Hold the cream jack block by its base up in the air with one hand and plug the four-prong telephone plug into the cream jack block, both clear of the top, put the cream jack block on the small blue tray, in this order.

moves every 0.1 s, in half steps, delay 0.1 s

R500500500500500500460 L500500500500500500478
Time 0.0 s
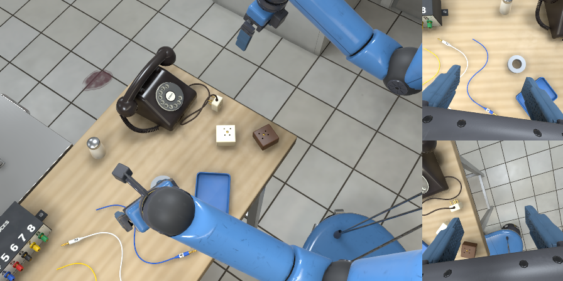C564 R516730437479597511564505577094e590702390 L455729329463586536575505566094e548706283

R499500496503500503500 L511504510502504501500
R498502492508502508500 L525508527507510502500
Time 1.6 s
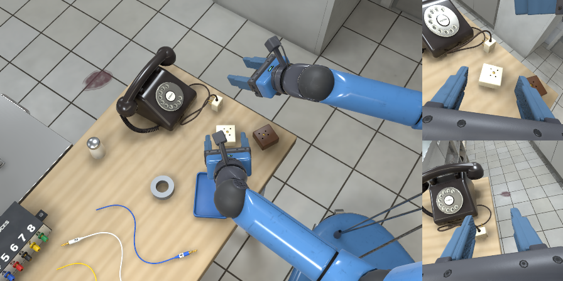C564 R505743419430551550559500581054e624710370 L498754378495554584600499507072e565710280

R491520504506496507500 L499526513506508500500
R499506502503498503500 L499508504
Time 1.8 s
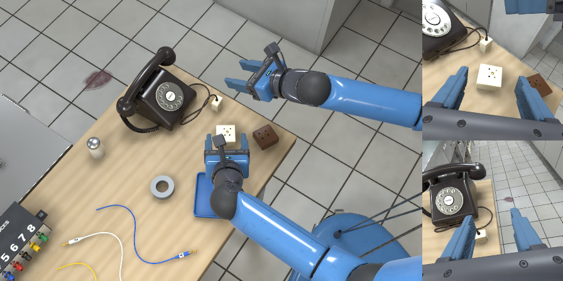C564 R504747419427547550556500583054e624710370 L498759381499551586600500502072e562709282

hold
hold
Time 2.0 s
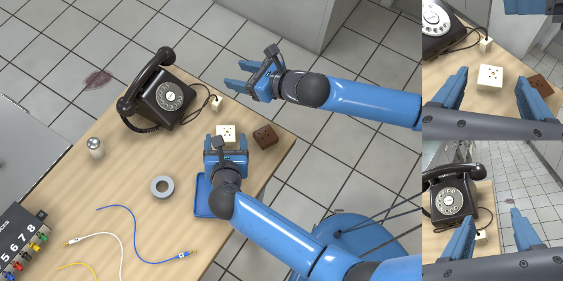C564 R503747420426546550556500583054e623710370 L498759381499550587600499502072e561709283

L502500500
hold
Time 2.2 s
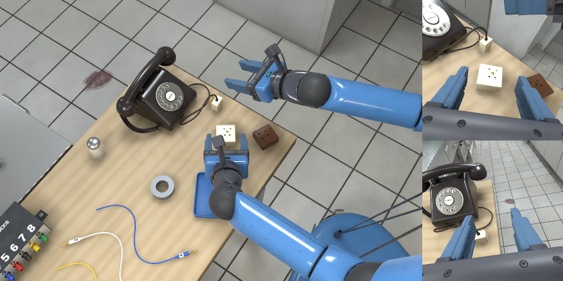C564 R504747420426545550556500583054e624710370 L498759381499550587600500502072e561709283

hold
R499500502 L500502500500502500500
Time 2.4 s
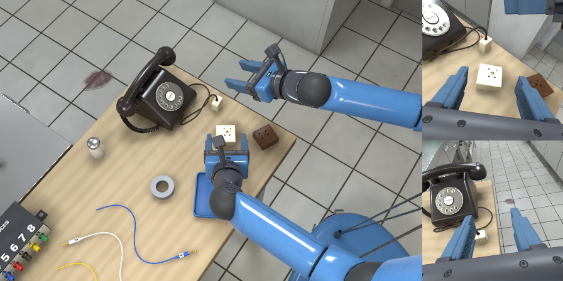C564 R504747420426546550556500583054e624710370 L499759381499550587600500502072e561709283

R499500502
hold
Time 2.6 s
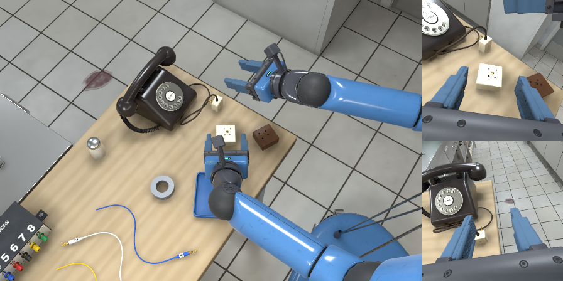C564 R503747420426546550556500583054e624710370 L498759381500550587600500501072e560709283

hold
L500524516
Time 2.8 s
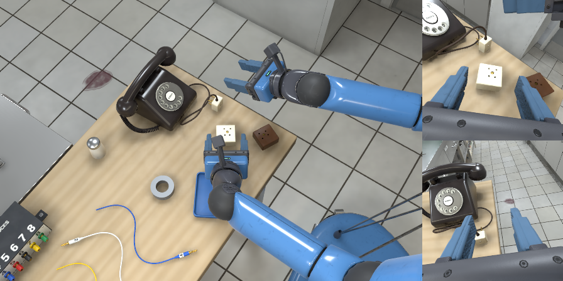C564 R503747420426546550556500583054e623710370 L499759381500550587600500501072e560709283

L500548531
L498550533
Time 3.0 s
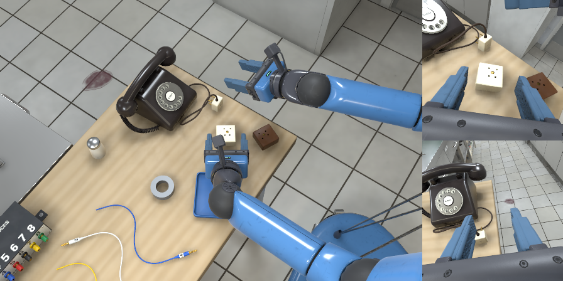C564 R504747420426545550556500583054e623710370 L499763383500550587600500501072e559709285

L499544527500498500500
L500534518
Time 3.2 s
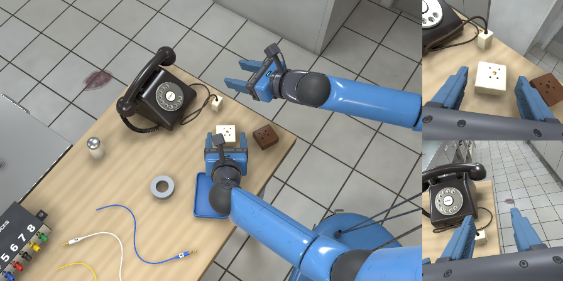C564 R503747420426546550556500583054e623710370 L498769387500550587600500501072e556707288

L500520510
L500508506
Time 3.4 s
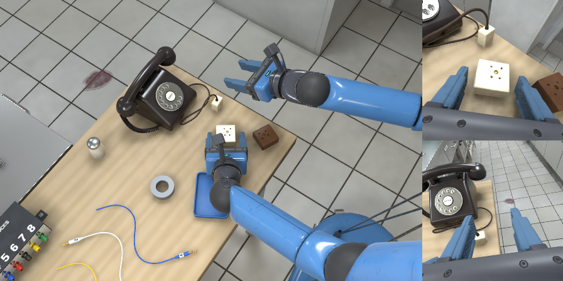C564 R503747420426546550556500583054e623710370 L498772389499550587600499501072e553706291

hold
hold
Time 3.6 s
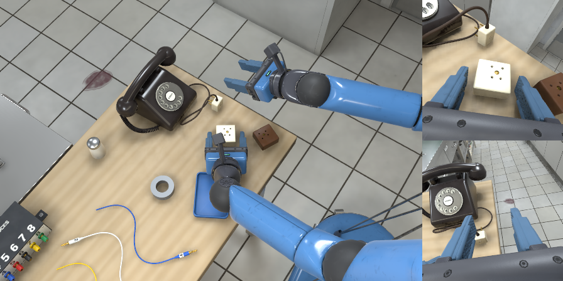C564 R503747420426546550556500583054e623710370 L498773389499550587600500501072e552706292

hold
hold
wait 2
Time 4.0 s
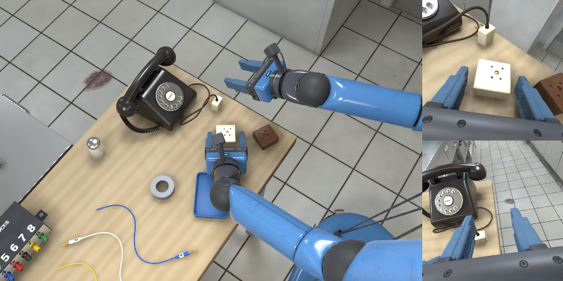C564 R503747420426546550556500583054e623710370 L498773389499550587600500501072e552706292

hold
L500498500500500500460
L500498500500500500460
L500498500500500500460
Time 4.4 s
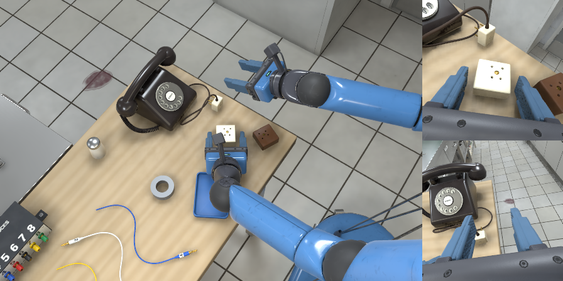C564 R504747420426546550556500583054e623710370 L498773389499550587600500501072e552706292

hold
L502500500500500500460
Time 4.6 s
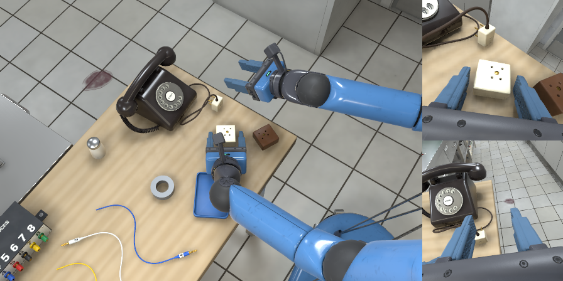C564 R503747420426546550556500583054e623710370 L498772389499550587600500501059e552706292

L502500500500500500490
L500500500500500500490
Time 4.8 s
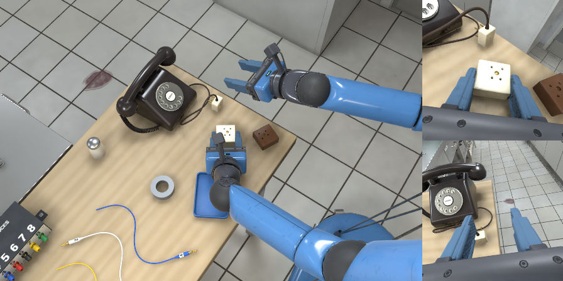C564 R503747420426546550556500583054e623710370 L498772389499550587600500501050e552706292

L500500500500500500490
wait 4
L500478498
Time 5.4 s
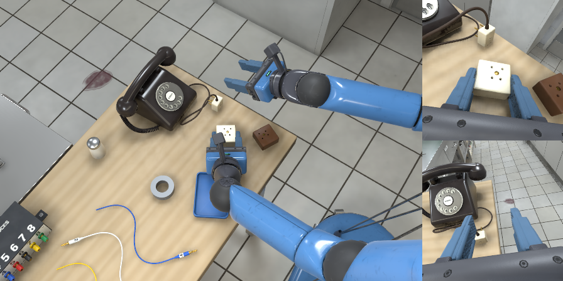C564 R503747420426546550556500583054e623710370 L498772389499550587600500501050e552706292

R500502498 L498456499501500504500
R497512486500498500500 L484438494504496516500
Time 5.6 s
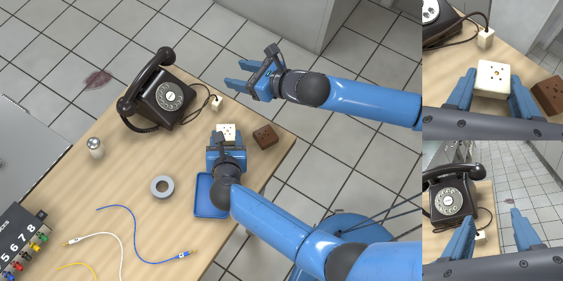C564 R503747420426546550556500583054e623710370 L498769389499550587600500501050e553706291

R492526475500494500500 L469432485509492527500
R487538466500492500500 L454442474512492530500
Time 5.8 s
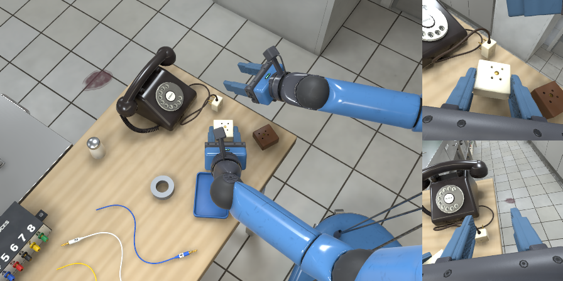C564 R503749418426546549555500583054e623710370 L496762388493548587600508504050e556708288

R486544462500490500500 L445458470511492528500
R485540467500492500500 L448472472510492522500
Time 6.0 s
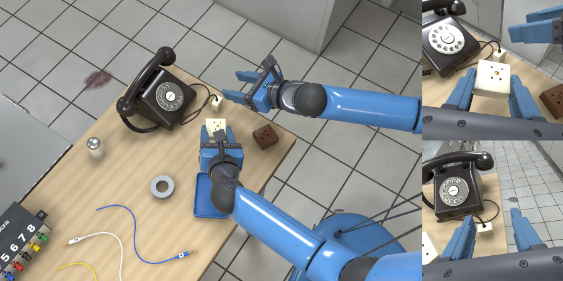C564 R501754414424546547552500585054e622710370 L490756385485543589598519507050e559708285

R490530476500494500500 L460482479506494517500
R495514487 L479490491
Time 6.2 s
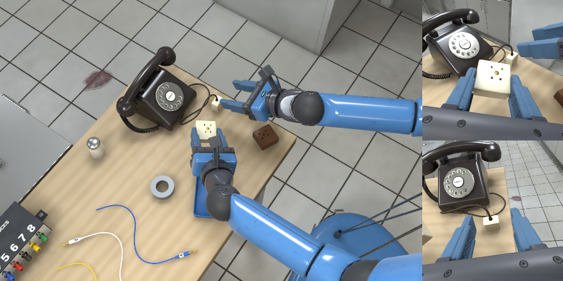C564 R500758411423545545550500587054e621710370 L485754382480539590596526510050e559709284

L493494498501500504500
R502500500
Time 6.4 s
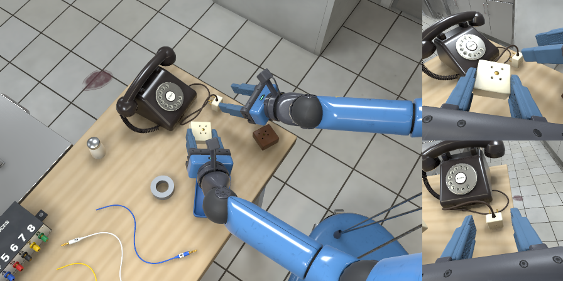C564 R499759410422545544549500587054e621710370 L483753381478538590595529511050e559709284

hold
hold
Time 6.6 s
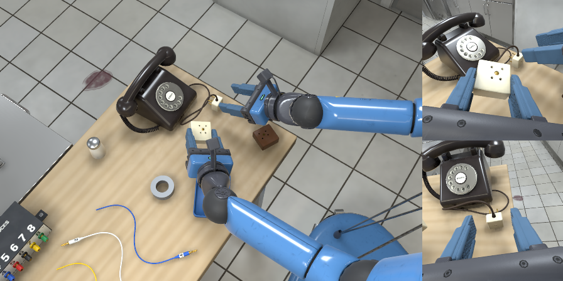C564 R500759410422546544549500587054e621710370 L483753381478538590595529511050e559709284

hold
R500500498
hold
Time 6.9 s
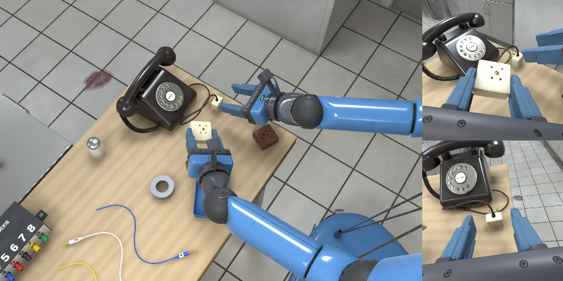C564 R500759410422546544549500587054e621710370 L483753381478538590595529511050e559709284

hold
R502498500
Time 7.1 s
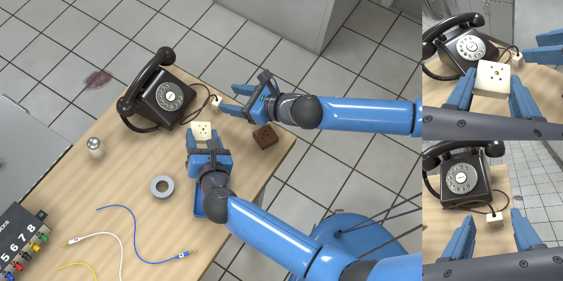C564 R499759409423546544549500587054e621710370 L483753381478538590595529511050e559709284

hold
hold
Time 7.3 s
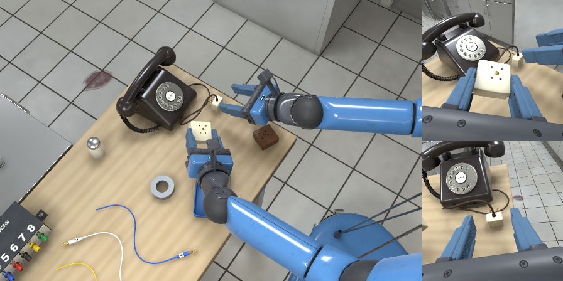C564 R500759409423546544549500587054e621710370 L483753381478538590595529511050e559709284

R485524508 L500500500
R473546515
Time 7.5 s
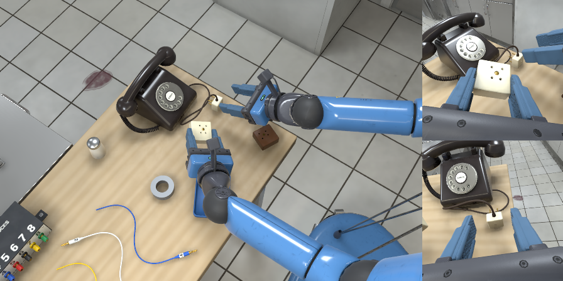C564 R499760410422546544549500587054e621710370 L483753381478538590595529511050e559709284

R471550516
R476544512
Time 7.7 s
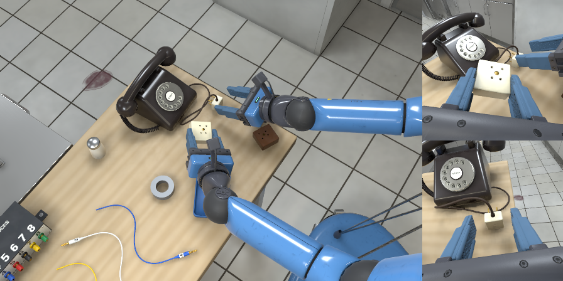C564 R496766412422545544549500587054e616710371 L483753381478538590595529511050e559709284

R484532510
R491520506
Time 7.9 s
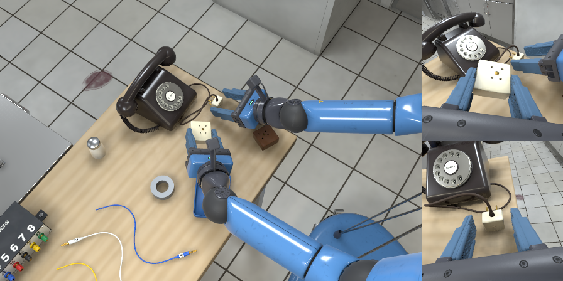C564 R493770413422546544549500587054e611710372 L483753381478538590595529511050e559709284

R496510501
hold
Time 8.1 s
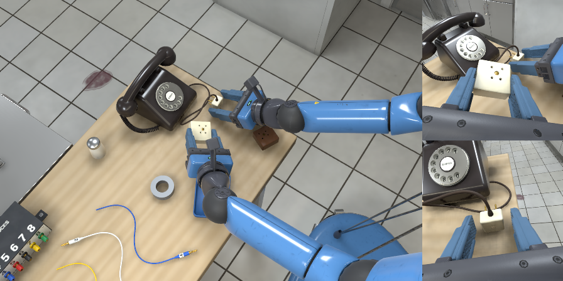C564 R492772414422546544549500587054e608709373 L483753381478538590595529511050e559709284

hold
hold
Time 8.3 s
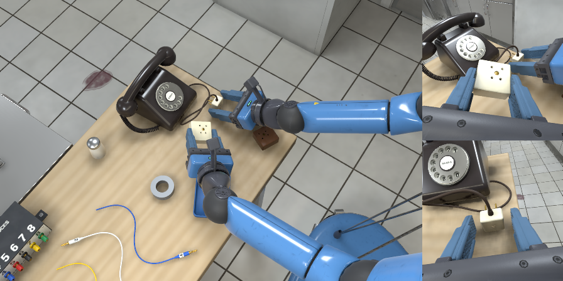C564 R492772413422546544549500587054e608709373 L483753381478538590595529511050e559709284

R500500500500500500460
R500500500500500500460
R500500500500500500460
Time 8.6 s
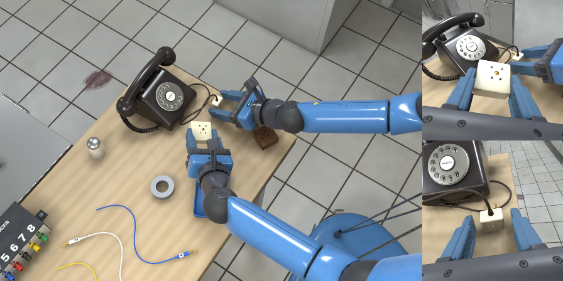C564 R492772413422546544549500587054e608709373 L483753381478538590595529511050e559709284

R502498500500500500460
R502498500500500500468
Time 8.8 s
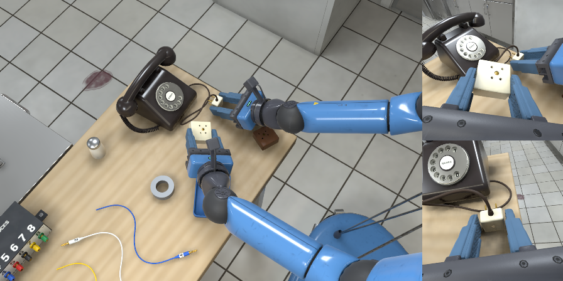C564 R492772413422546544549500587032e608709373 L483753381478538590595529511050e559709284

hold
hold
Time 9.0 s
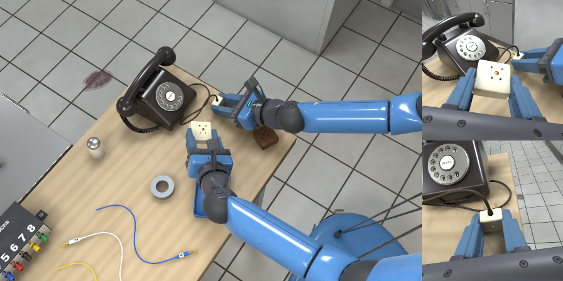C564 R492772413423546544549500587031e608709373 L483753381478538590595529511050e559709284

hold
hold
R500500500
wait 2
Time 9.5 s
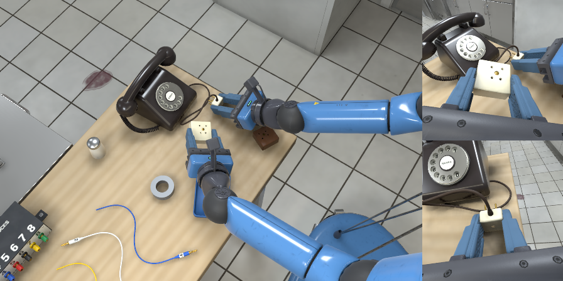C564 R492772413422546544549500587031e608709373 L483753381478538590595529511050e559709284

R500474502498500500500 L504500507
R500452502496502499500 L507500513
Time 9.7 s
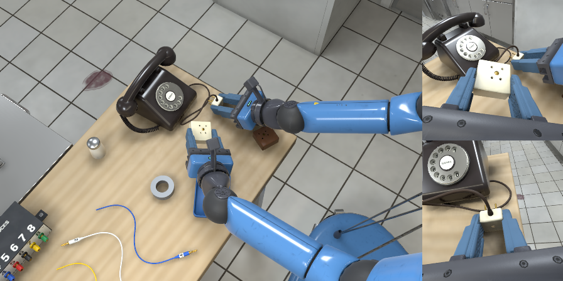C564 R492772413422546544549500587031e608709373 L483753381478538590595529511050e559709284

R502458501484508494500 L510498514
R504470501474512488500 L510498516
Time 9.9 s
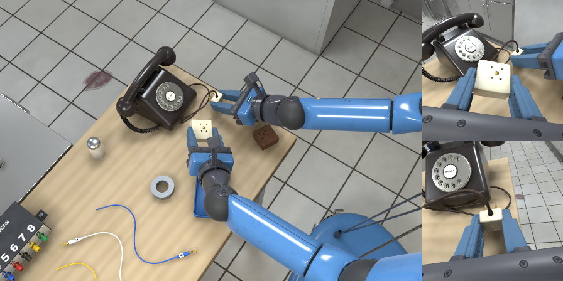C564 R492767414423547543550501587031e610709373 L484753383478538590595529511050e559708284

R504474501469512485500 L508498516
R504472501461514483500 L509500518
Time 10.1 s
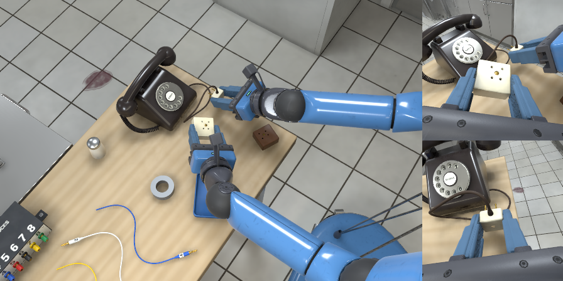C564 R493764414427554542554507584032e611710373 L485753385478538590595529511050e559708285

R504466501453518479500 L512500522
R506462500449520478500 L515500525
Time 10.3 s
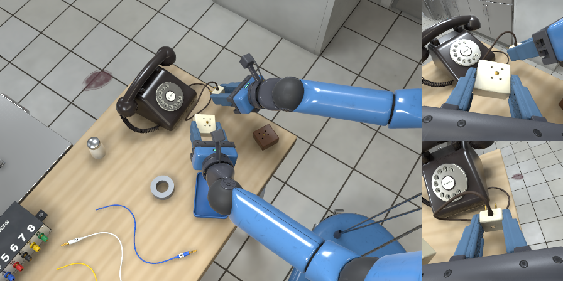C564 R494761414433564537559516579031e609709373 L486753387478538590595529511050e559708285

R506460500449520478500 L515500525
R509460502449522476500 L513498526
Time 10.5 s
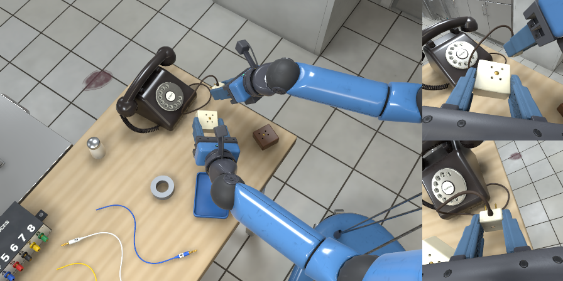C564 R494756414441576528566525571031e605709375 L487753389478538590595529511050e559708286

R509458502449522476500 L513498526
R506458500449522476500 L515498525
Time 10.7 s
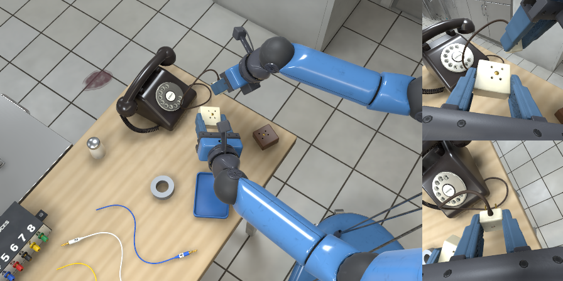C564 R495752414450585517574531560031e600707378 L489753392478538590595529511050e558708287

R505458497449522476500 L512500524
R507462486449522476500 L512500524
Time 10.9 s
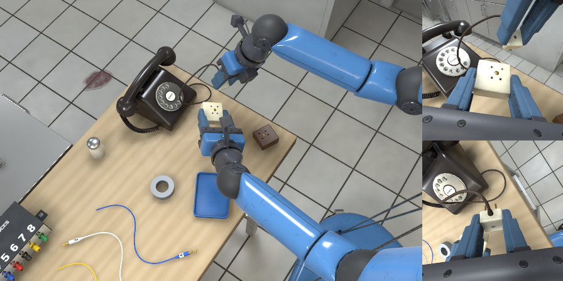C564 R496747414459591503581535547031e593705382 L490753395478538590595529511050e558708289

R508468473449522476500 L512498522
R505484464453520477500 L513498517
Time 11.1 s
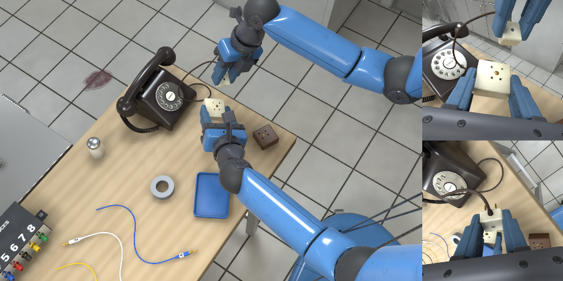C564 R496743412466593488587536533031e587702386 L492753398478538590595529511050e558707290

R503504462460516481500 L508498515
R501514465474512488500 L504498509
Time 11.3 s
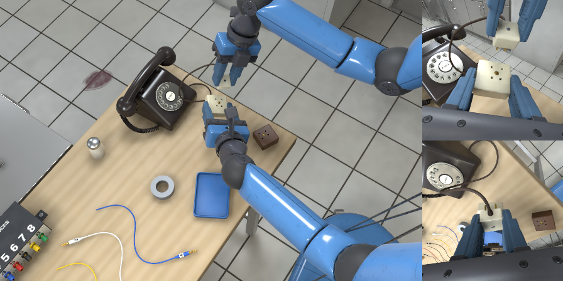C564 R497741408473592473592533520031e583700389 L493753400478538590595529511050e558707291

R500514469488506495500
R501510479
